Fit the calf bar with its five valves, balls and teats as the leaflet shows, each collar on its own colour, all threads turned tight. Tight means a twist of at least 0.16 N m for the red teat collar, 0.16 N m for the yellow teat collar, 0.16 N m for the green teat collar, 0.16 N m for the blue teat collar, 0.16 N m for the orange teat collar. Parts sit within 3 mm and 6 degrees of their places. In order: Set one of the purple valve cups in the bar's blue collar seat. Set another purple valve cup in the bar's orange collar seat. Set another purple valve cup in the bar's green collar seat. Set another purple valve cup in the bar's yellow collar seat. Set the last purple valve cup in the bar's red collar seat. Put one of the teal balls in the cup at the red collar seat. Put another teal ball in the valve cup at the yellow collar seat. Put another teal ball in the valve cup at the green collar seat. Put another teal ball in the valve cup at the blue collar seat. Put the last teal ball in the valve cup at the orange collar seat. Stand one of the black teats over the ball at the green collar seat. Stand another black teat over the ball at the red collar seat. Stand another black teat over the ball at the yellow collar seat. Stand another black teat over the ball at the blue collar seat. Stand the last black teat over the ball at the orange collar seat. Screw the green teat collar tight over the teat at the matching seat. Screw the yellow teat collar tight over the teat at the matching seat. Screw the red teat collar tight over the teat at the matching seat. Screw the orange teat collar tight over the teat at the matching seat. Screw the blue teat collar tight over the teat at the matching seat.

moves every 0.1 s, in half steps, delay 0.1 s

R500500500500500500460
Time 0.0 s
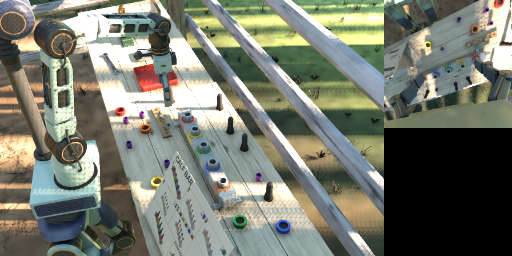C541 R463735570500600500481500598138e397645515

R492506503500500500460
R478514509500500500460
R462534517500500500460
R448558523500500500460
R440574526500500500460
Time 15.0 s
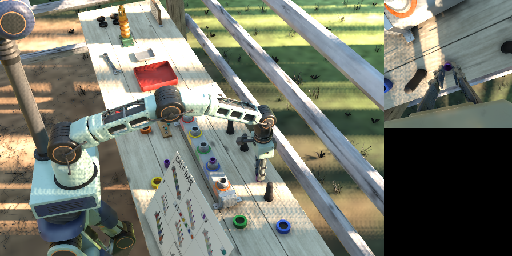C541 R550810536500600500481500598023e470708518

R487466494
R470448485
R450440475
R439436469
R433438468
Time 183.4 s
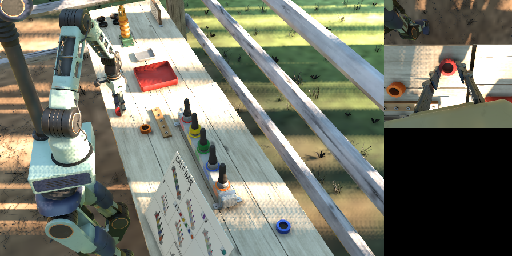C541 R397814652499600500444500583047e387674599

hold
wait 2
R506482496500490500500
R517462493500476500500
R537446485500452500500
R556438477500428500500
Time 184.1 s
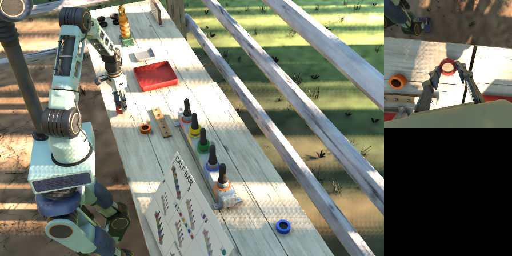C541 R400808650500600500433500575046e388672596

R569434474500412500500
R572438473499406502500
R569446474497406501500
R567450473500406500500
R564454474500406500500
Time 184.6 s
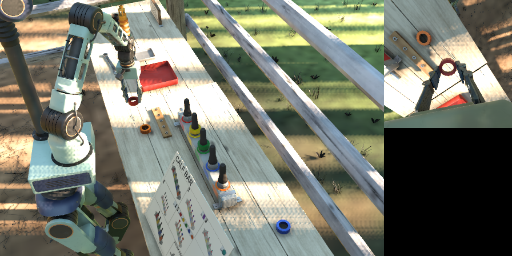C541 R420790642500600500400500491046e404662579

R567456473500404500500
R566460475500404500500
R566460475500406500500e531494462
R569460474500404500500
R569464474500404500500
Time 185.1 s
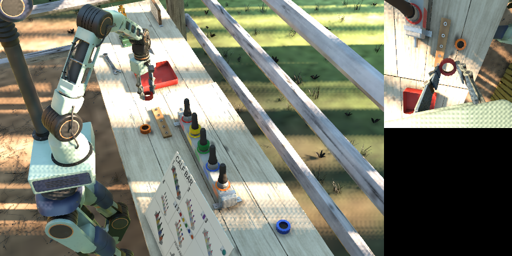C541 R439778635500600500445500416046e414660566

R572466473500404500500
R575466471500404500500
R578468470500404500500
R581472469500406500500
R586474467500406500500
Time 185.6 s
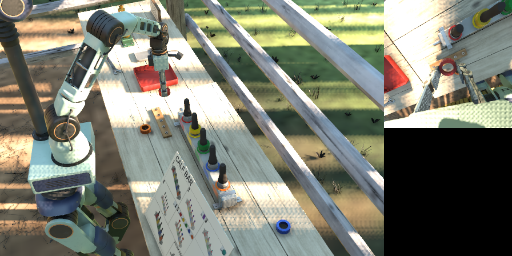C541 R460769627500600500532500405046e425662556

R587478465500412500500
R581486469500428500500
R566494475500448500500
R542502483500472500500e530520481
R522508491e521516486
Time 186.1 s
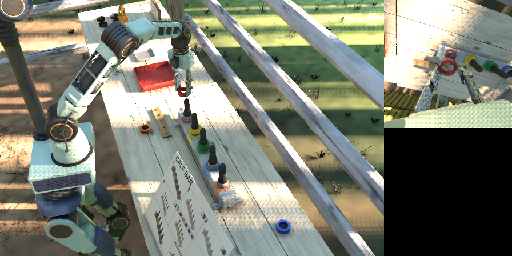C541 R479766619499600500579500438046e436668548

R508508497e510508494
R500506500
hold
hold
hold
R497518496
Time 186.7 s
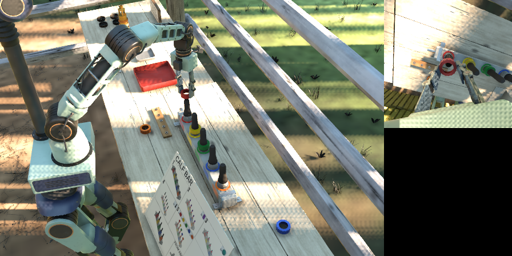C541 R480767619500600500579500438046e437669548

R496538494
R496558494
R497570496
R498572499501498498500
R500562500
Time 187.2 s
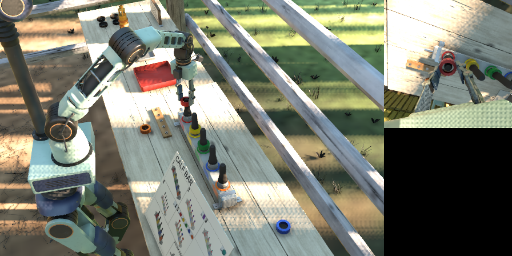C541 R479779618500600499579500438046e440673548

R500544500
R500530500
R500522500
R500520500
R498518499
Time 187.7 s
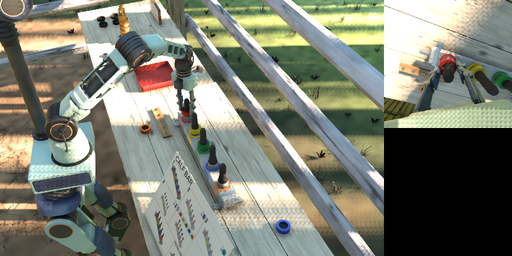C541 R479791618500600500579500439046e444677550

R498514499
R496508500500500500505
hold
hold
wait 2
R497508501499550502500
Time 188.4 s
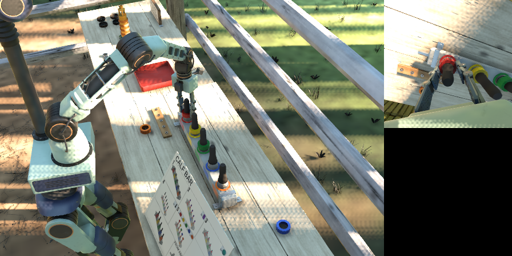C541 R479793618501600500579500439047e444678551

R497508501499600502500
R497508501499618502500
R498508499499618502500
R498508499499622502500
R498508499499614502500
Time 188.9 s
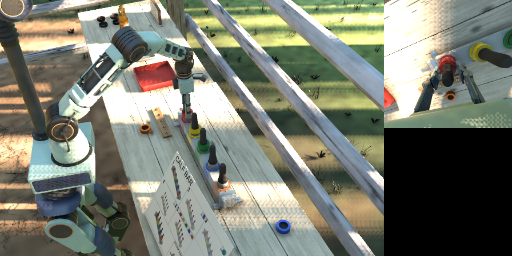C541 R479793618500600500511500401047e440675556

R499508497497588501500
R497508496497558501500
R497508496500544500500
R497506496499542502500
R497506496497540501500
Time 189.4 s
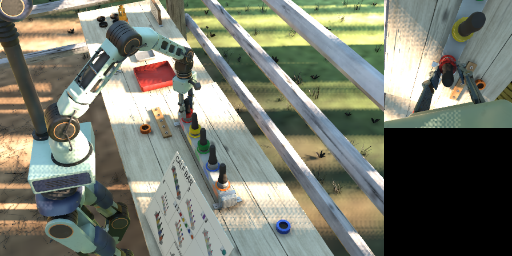C541 R479793618501600501438501421047e435672562

R497506496497546501500
R498506495499574502500
R498508495499604502500
R498508495497616501500
R496508494497620501500
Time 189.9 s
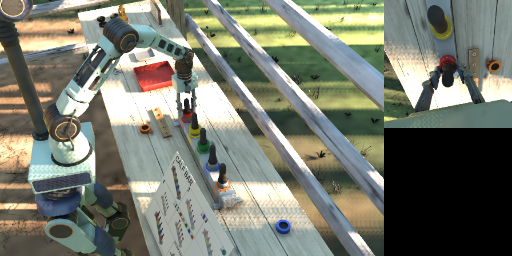C541 R479793618500600501405501467047e432671565

R496508494496622503500
R496506494498620504500
R495506493499622502500
R494506495497620501500
R494506495496622503500
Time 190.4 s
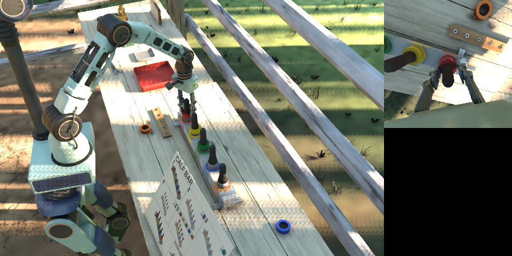C541 R480793618501600501429500571047e425670573

R496506496498620504500
R496506496499618502500
R495506497497620501500e470510537
R495506497499622502500
R495506497499622502500
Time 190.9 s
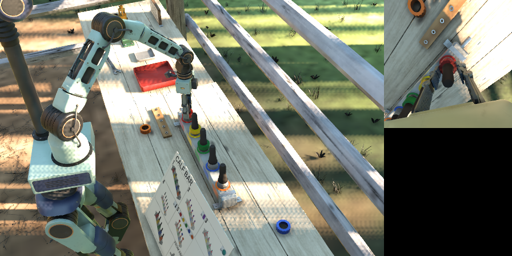C541 R480794618501600501533499594047e419671581

R495506497499622502500
R495506497497620501500
R496506498497620501500
R496506498499620502500
R496506498499618502500
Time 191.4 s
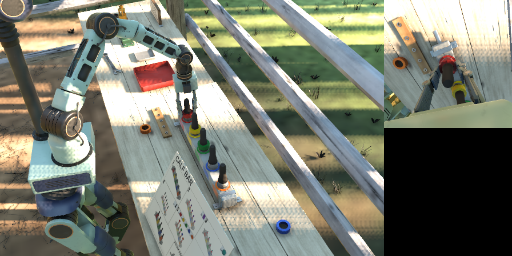C541 R479794618501600500599499510047e412674589

R498506499499612502511
R498504499499572502500
hold
R500500500
R500500500498492499500
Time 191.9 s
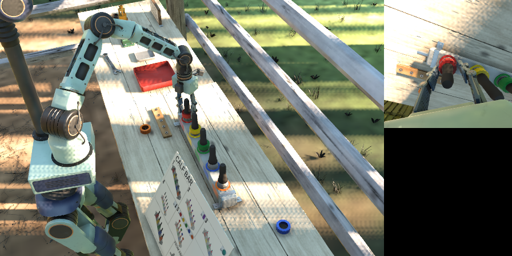C541 R479794618500600500579500439058e408678594

R500500500500450500500
R499500502500406500500e515488483
R501500498500386500500
R500500500500382500500
R500500500500380500500
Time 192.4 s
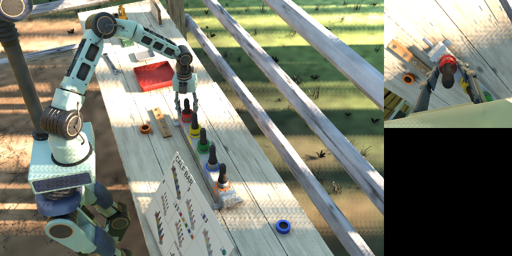C541 R479795618500600500600500505058e413675589

R500500500500382500500
R500500500501384503500
R500500500501382503500
R500500500500382500500
R498500499500380500500
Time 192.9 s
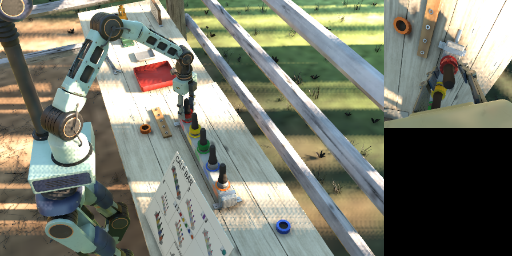C541 R479795618500600500550500587058e418672582

R500500500502382501500
R500500500502382501500
R500500500500382500500
R499500502500384500500
R500500500500382500500e520502479
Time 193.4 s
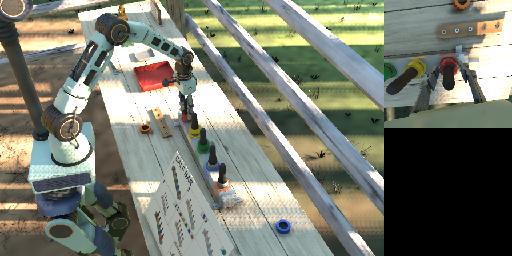C541 R479794618500600500443500582058e425671574

R500500500499382502500
R498500499499382502500
R500502500502384501500
R500502500502382501500
R500500500500380500500
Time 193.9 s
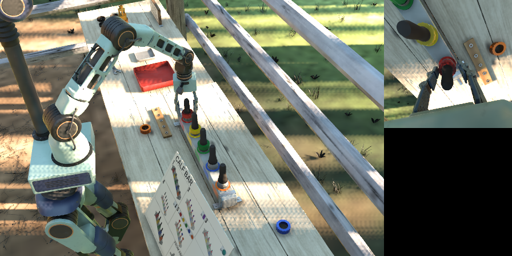C541 R479795618500600500401500485058e431671567

R500500500500380500500
R500500500502382501500
R500500500502382501500
R500500500500380500500
R500500500500380500500
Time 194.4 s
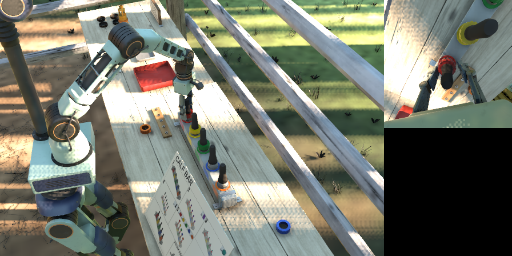C541 R479794618500600500471500404058e438674559

R500500500502380501500
R500500500502380501500
R498502499500390500485
R499500502500432500500
R500500500500476500500
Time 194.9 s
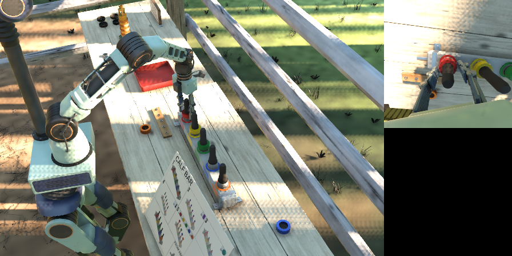C541 R479795618500600500576500435054e445679551

hold
hold
hold
R498500504502550501500
R498500504500600500500
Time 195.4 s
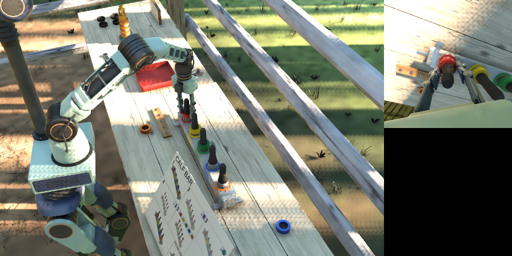C541 R479795617500600500577500436047e445679551

R499500502500620500500
R502500501500618500500
R502500501500618500500
R501500498498618499500
R502500496498618499500
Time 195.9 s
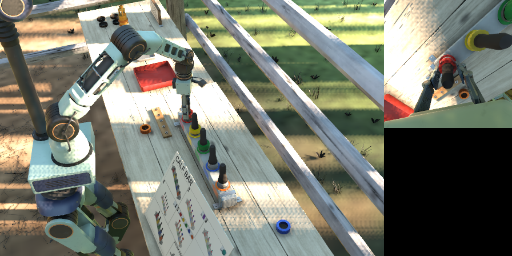C541 R479795618500600500466500406047e438674559

R500500496498618499500e469486534
R501500494498620499500
R499500493498620499500
R499500493497618501500
R498500490497620501500
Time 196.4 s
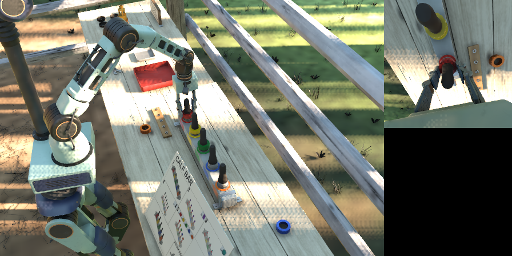C541 R479795619500600501402500479047e432672566

R496500491497618501500
R496500491496620503500
R494500490496620503500
R493500492496616503500
R491500491498618504500
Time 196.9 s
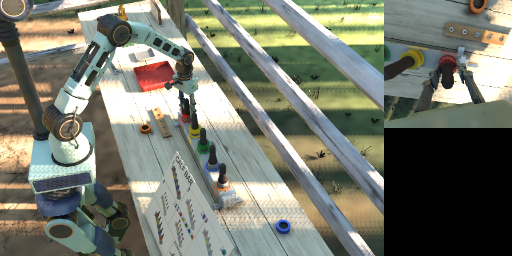C541 R480795619501600501439500579047e426671574

R490500493499618502500
R489500495499618502500
R491500496498618504500
R490500497498618504500
R490500497499618502500
